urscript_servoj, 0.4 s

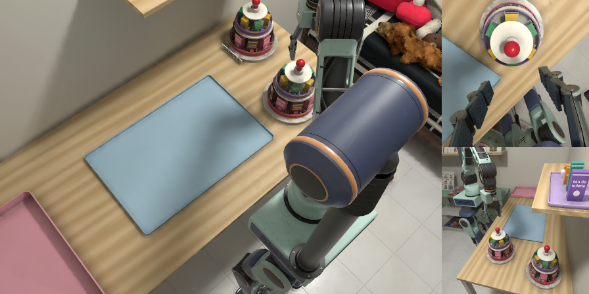R joints 37 30 -10 90 4 67 -12, 381 -349 312, -9 7 -99, -58 -81 0, 75. Torso joints 441. Base. Camera -136 499 1374, 36 -34 -87, -66 -75 2
servoj([0.6446, 0.5204, -0.1796, 1.5730, 0.0780, 1.1750, -0.2174])
rq_move(117)
set_torso([0.441])
set_base([0.000, 0.000, 0.0000])

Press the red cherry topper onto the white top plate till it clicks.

servoj([0.6377, 0.4640, -0.1835, 1.6303, 0.0693, 1.1786, -0.2150])
